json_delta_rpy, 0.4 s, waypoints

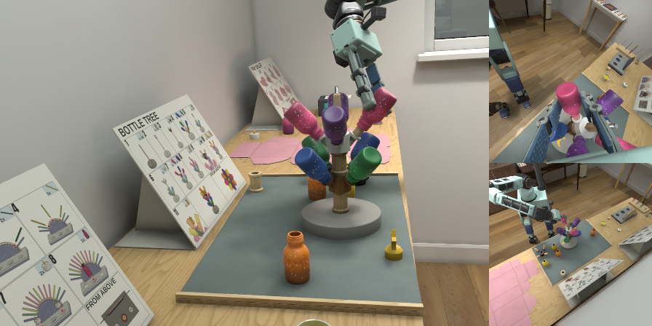R 400 247 271, -45 52 -72, 28 85 44, 43. Base. Camera 58 1218 458, 55 -79 -28, -83 -55 -8

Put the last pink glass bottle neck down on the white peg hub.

{"arm": {"position": {"x": 11.1, "y": 4.9, "z": -14.0}, "rotation": {"roll": 0.1, "pitch": -0.2, "yaw": 0.4}, "grip": 0.24}, "base": {"forward": 0.0, "left": 0.3, "turn_left": 0.0}}
